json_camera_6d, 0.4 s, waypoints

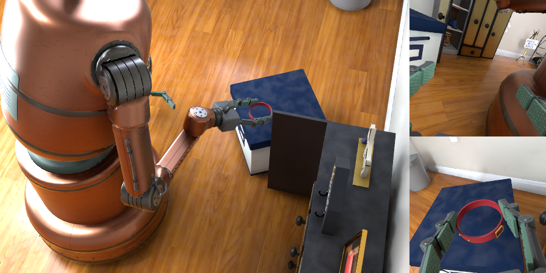R 193 -91 1930, 83 -14 55, 47 72 -52, 77. L -176 -76 2101, 64 65 -41, -77 51 -39, 138. Camera 1877, -6 -57 -82
{"right": {"position": [0.193, -0.091, 1.930], "rotation": [0.318, -0.682, -0.659, 0.465, 0.717, -0.518], "gripper": 0.077}, "left": {"position": [-0.176, -0.076, 2.101], "rotation": [0.043, -0.563, -0.825, -0.770, 0.508, -0.387], "gripper": 0.138}}

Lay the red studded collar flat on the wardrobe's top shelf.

{"right": {"position": [0.135, -0.015, 1.829], "rotation": [0.336, -0.629, -0.701, 0.312, 0.777, -0.547], "gripper": 0.050}, "left": {"position": [-0.176, -0.076, 2.101], "rotation": [0.044, -0.563, -0.826, -0.770, 0.508, -0.387], "gripper": 0.138}}
